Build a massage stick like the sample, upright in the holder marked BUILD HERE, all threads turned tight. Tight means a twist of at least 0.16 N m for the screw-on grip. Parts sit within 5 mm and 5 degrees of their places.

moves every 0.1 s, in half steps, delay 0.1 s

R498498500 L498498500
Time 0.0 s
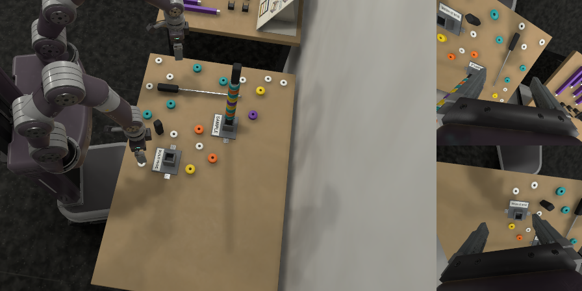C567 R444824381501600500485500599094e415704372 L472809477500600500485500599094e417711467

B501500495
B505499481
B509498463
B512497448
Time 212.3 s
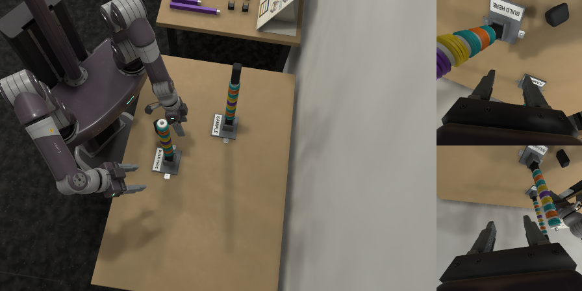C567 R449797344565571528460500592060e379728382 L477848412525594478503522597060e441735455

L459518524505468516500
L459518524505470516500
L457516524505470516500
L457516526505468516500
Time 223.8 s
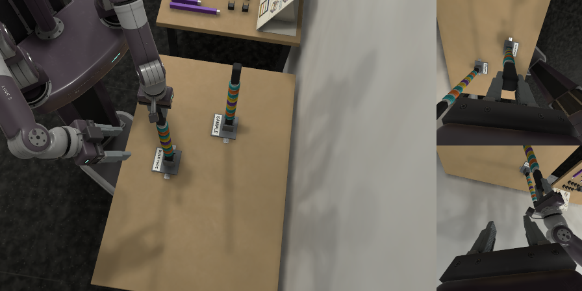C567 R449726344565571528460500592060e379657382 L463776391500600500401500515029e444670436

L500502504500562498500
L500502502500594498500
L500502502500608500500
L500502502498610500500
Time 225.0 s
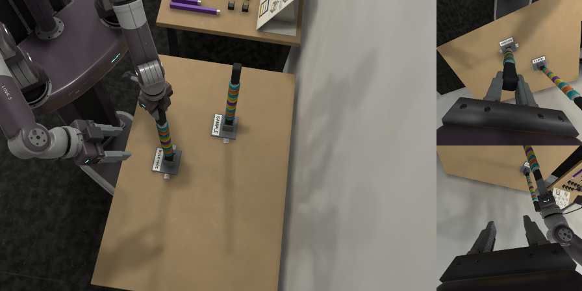C567 R449726344565571528460500592060e379657382 L463776392501600500571499570029e443670436

L498502502500612502500
L498502502500612504500
L498502504500610504500
L498502504500610502500
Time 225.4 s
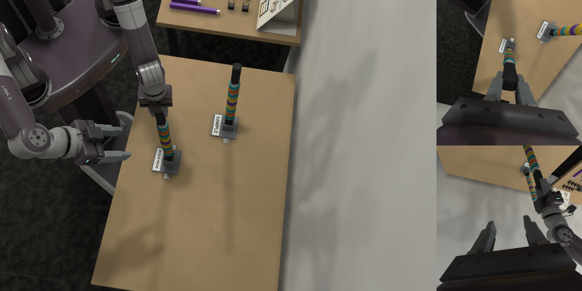C567 R449726344565571528460500592060e379657382 L463776391501600500600499494029e443670436

L498502504500612502500
L498502504500612502500
L498502504502612502500
L498502504502612502500
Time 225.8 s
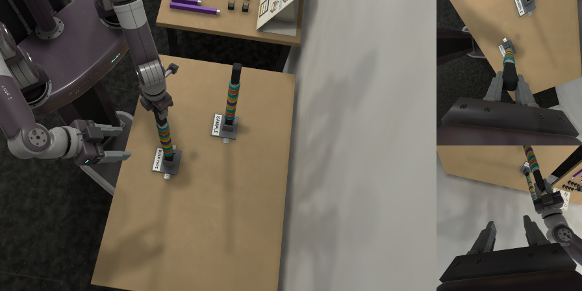C567 R449726344565571528460500592060e379657382 L463776391501600499563499422029e443670437

L498502506502610502500
L498502506502610502500
L498502506502612502500
L498502506502612500500
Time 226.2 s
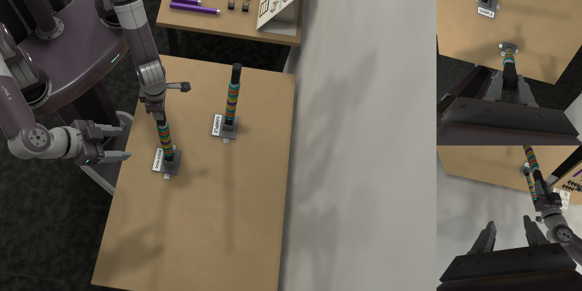C567 R449726344565571528460500592060e379657382 L463776391500600499495499400029e443670437

L498502506502610500500
L498502504502604500500
L500502504502566500500
hold
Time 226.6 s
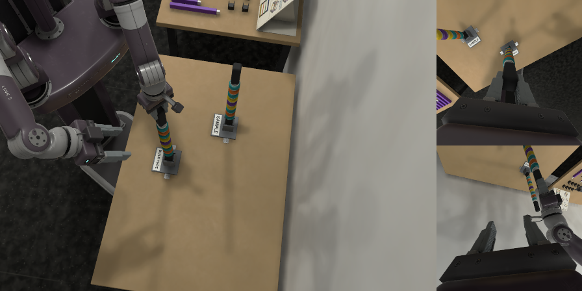C567 R449726344565571528460500592060e379657382 L463777391500600500420500439029e443671436

hold
hold
L498504506502502500521
hold
hold
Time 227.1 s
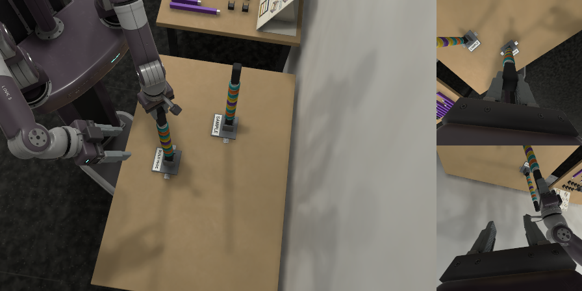C567 R449726344565571528460500592060e379657382 L463777391500600500418500443031e444671436

L500498502
L500498502500492500500
L498498504500478500500
L498498504500452498500
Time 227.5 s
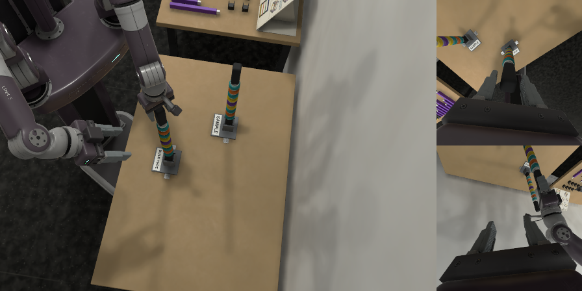C567 R449726344565571528460500592060e379657382 L463777391500600501419500441050e444671436

L500498502500420498500
L500498502500398500500
L500498502500390500500
L500498504500390498500
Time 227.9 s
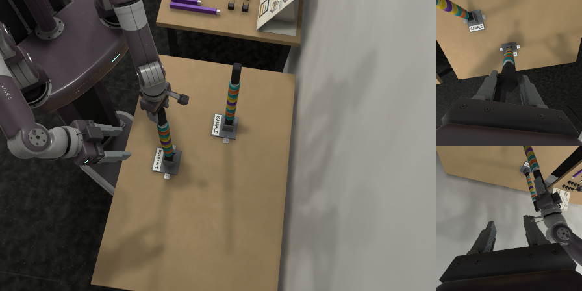C567 R449726344565571528461500592060e379657382 L463777391500600501461500408050e444671436

L498498504500392498500
L498498502500390500500
L500498502500390500500
L500498502500390500500
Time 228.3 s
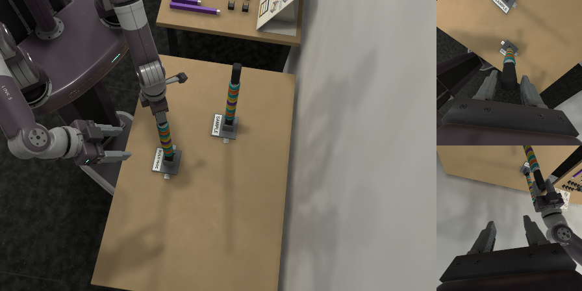C567 R449726344565571528460500592060e379657382 L463777391500600500533500405050e444671436

L500498502500390498500
L498498504500390498500
L498498504500390500500
L500498502500390500500
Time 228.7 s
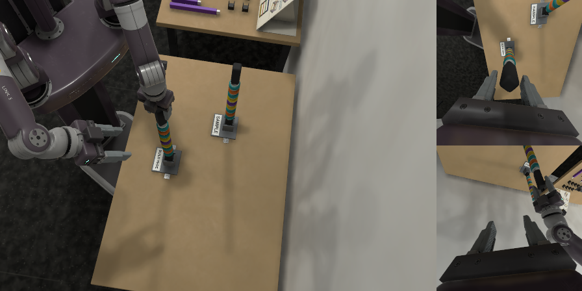C567 R449726344565571528460500592060e379657382 L463777391500600500596500471050e443671436

L500498502500390500500
L498498502500390500500
L500498504500392500500
L500498504500390498500
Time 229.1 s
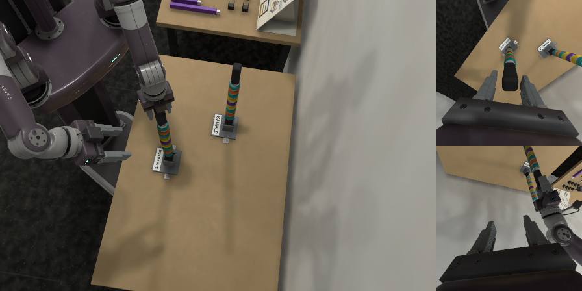C567 R449726344565571528460500592060e379657382 L463777391500600500586500551050e443671436

L498498504500390498500
L498498502500390500500
L500498502498390500500
L500498502498390500500
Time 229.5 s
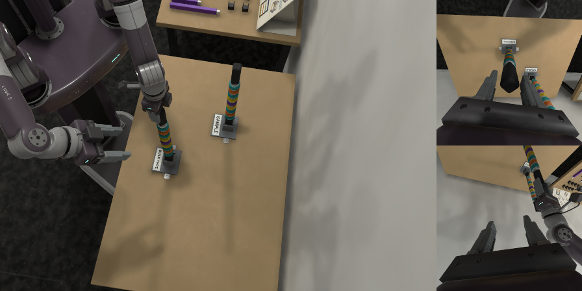C567 R449726344565571528460500592060e379657382 L463777391500600500520500598050e443671436

L500498504500392500500
L498498504500416500500
L498498502500460500500
L500498502500490500500
